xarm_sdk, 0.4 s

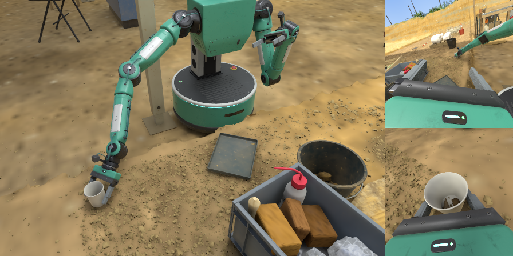R 634 -885 286, 55 -64 -53, -76 -65 -1, 80. L 415 33 679, 29 -95 -7, -88 -24 -42, 110. Camera 1401 -786 1205, -70 31 -65, 42 91 -2
right.set_servo_cartesian([633.9, -884.6, 285.8, -179.1, -57.8, -50.6])
right.set_gripper_position(618)
left.set_servo_cartesian([414.9, 32.8, 679.1, -99.9, -65.0, -154.1])
left.set_gripper_position(850)

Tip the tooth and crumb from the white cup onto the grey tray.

right.set_servo_cartesian([634.1, -885.2, 285.6, -179.1, -57.8, -50.6])
right.set_gripper_position(572)
left.set_servo_cartesian([414.9, 32.7, 679.0, -99.8, -65.0, -154.2])
